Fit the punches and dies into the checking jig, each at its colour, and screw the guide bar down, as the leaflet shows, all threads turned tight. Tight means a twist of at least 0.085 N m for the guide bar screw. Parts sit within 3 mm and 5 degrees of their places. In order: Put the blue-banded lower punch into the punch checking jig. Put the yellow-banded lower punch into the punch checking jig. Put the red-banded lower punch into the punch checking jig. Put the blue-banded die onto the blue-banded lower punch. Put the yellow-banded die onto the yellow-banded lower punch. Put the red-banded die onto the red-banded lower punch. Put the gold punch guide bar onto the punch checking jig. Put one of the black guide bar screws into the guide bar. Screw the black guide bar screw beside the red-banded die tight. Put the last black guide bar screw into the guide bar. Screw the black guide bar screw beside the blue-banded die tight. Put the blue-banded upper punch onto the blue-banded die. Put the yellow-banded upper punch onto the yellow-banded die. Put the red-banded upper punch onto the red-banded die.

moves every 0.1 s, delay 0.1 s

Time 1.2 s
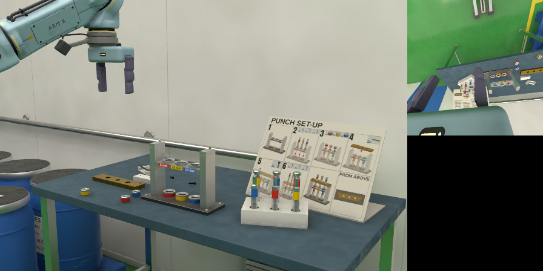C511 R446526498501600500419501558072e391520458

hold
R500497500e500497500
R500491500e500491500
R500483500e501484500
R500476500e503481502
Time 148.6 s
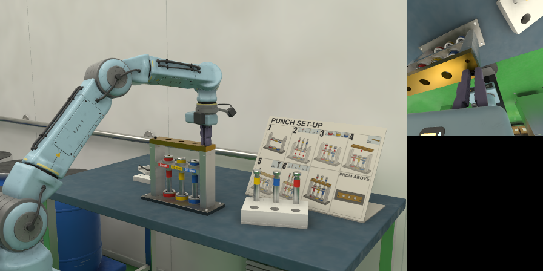C511 R503575589501600500564499423009e439522538

R500501500500506500500
hold
hold
R500501500500500500510
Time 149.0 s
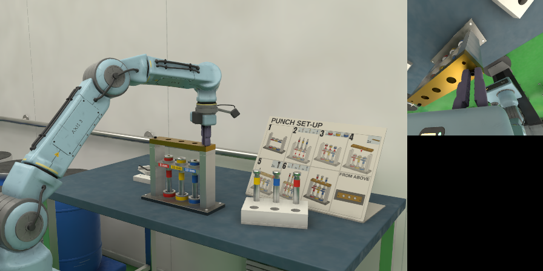C511 R503575589501600500547500412009e438522539

hold
R500500500500499500500
hold
R501499500500489500500
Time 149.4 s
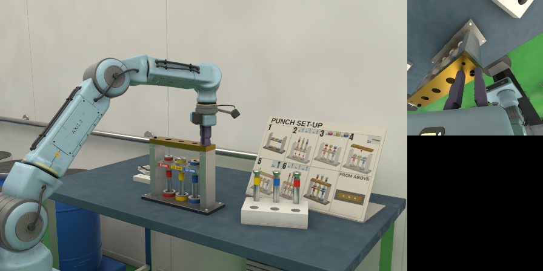C511 R503576589501600500547500412019e438522539

R503499500500468500500
R504498499500452500500
R503498500500447500500
R502499503500447500500
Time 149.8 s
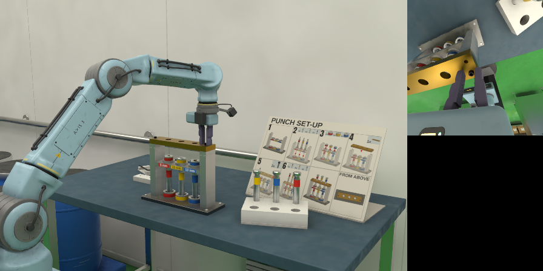C511 R504575589501600500579499438019e440522538

R501501504500446500500
R501501504500446500500
R499500504500446500500
R499500504500446500500e509502493
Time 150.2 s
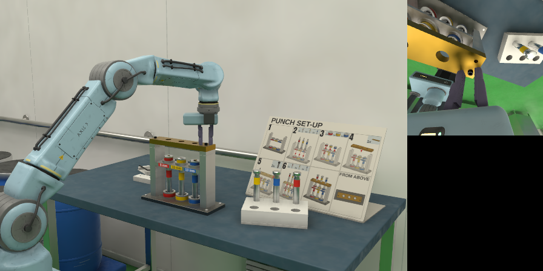C511 R505575591502600500597498524019e444523535

R498500503500446500500e509501492
R498500502500446500500
R496500502499447500500
R496500501499447500500
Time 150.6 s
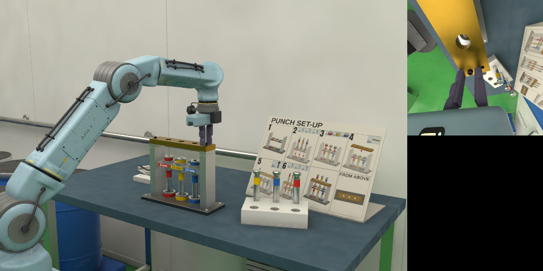C511 R504575592501600501558499582019e447523532

R496501501500446500500
R496500500500446500500
R496500499500446500500
R497500498500446500500
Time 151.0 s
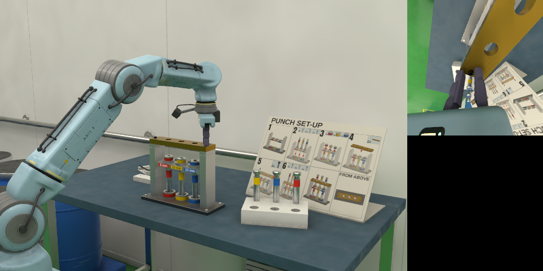C511 R502575592501600500471500596019e449523529

R497500498500446500500
R497500498500445500500e507499490
R498500497500447500500
R499500496500447500500
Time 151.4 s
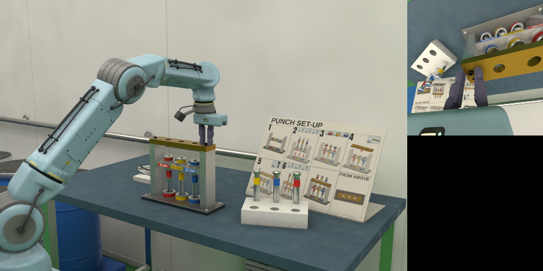C511 R501575591501600500416501554019e451522526

R499500496500447500500
R500500496500448500500
R501500496500449500500
R501500497500448500500
